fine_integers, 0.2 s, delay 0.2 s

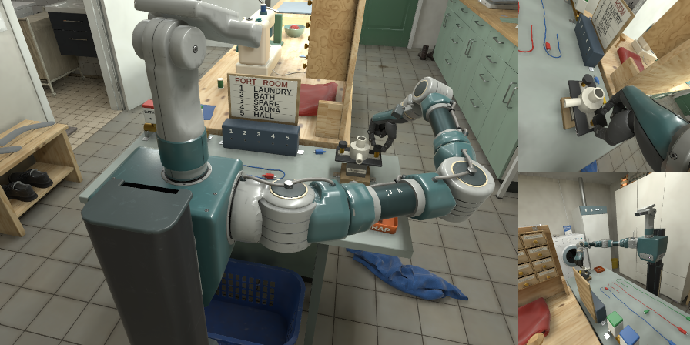R 595 -371 1009, 1 1 -100, 67 74 1, 12, tips 15 27 124, 15 64 125, 6 43 73, -10 40 65, -21 39 58. Base. Camera -380 -223 1558, 80 18 -58, 22 -97 0
59498,-37129,100877,11204,29309,177,1181,1539,2688,12402,1545,6443,12500,615,4296,7274,-963,4031,6517,-2130,3869,5841,0,0,0

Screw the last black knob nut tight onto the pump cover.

59421,-37193,100849,18607,25268,197,0,1673,4858,11711,1840,4743,11849,620,4338,6754,-962,4052,6096,-2028,4007,5486,6,13,3
